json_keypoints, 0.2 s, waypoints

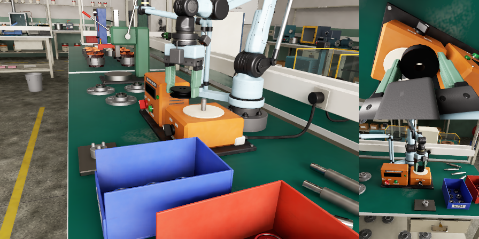R 262 -97 957, 0 -1 -100, 0 -100 1, 69. Camera 888 285 1137, -80 -50 -34, -54 84 3
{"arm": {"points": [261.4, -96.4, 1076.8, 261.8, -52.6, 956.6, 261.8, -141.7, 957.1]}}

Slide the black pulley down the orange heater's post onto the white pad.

{"arm": {"points": [228.7, -60.4, 1083.8, 228.8, -21.8, 963.8, 228.8, -99.1, 963.9]}}
